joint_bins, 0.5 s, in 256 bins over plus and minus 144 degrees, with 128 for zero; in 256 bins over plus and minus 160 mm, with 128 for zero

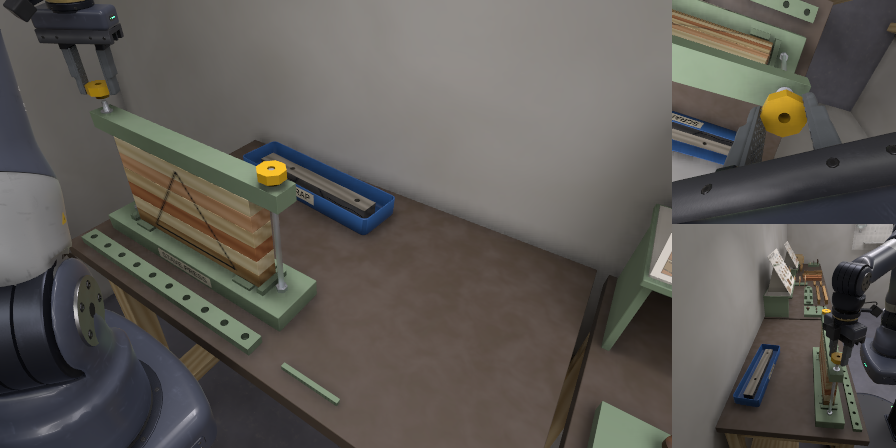R joints -50 28 70 0 82 -165, 365 364 1092, 0 0 -100, -58 82 0, 38. Torso joints 499. Base. Camera 26 -363 1363, 64 45 -62, 58 -81 2

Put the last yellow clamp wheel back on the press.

128 128 129 128 126 128 1 128 128 128 128
